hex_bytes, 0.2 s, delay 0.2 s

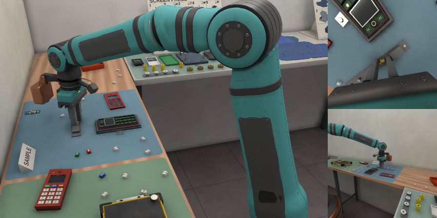R -291 535 870, 0 100 0, -19 0 -98, 23. Camera 1372, 0 49 87, 100 0 0

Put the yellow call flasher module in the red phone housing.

8067FD809800800800EB8
